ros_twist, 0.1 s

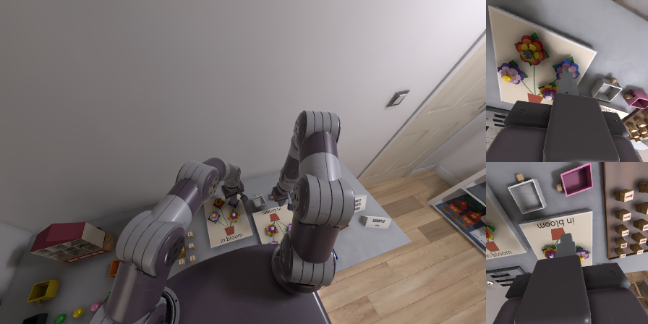R 330 -307 111, -1 0 -100, -3 -100 0, 0. L 437 -105 71, 0 0 -100, 17 -98 0, 0. Base. Head -17 50. Camera 16 -25 866, 62 -19 -76, -30 -96 0

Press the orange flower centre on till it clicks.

right_twist: {linear: {x: 0.005, y: 0.002, z: 0.000}, angular: {x: 0.00, y: 0.00, z: 0.00}}
right_gripper: {position: 0.040}
left_twist: {linear: {x: -0.001, y: 0.028, z: 0.120}, angular: {x: 0.00, y: 0.00, z: 0.00}}
left_gripper: {position: 0.040}
cmd_vel: {linear: {x: 0.000, y: 0.000}, angular: {z: 0.00}}
head: {pan: 0.00, tilt: 0.00}
